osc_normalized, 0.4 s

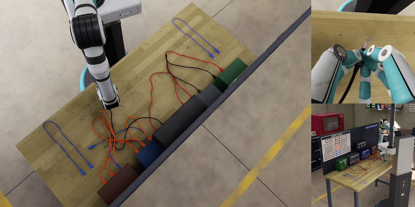R 347 -72 72, -61 -2 -79, 39 86 -32, 5, tips 0 -9 144, 8 -2 143, 5 7 143, -5 14 146, -12 -10 145. Base. Camera 894 -44 1351, -27 15 -95, 37 93 4

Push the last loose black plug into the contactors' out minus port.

[0.088, 0.308, 0.081, -0.243, -0.277, -0.243, 1.00, 0.000, 0.000, 0.000, 0.000, 0.000, 0.000, 0.000, 0.000, 0.000, 0.000, 0.000, 0.000, 0.000, 0.000, 0.000, 0.000, 0.000, 0.000]
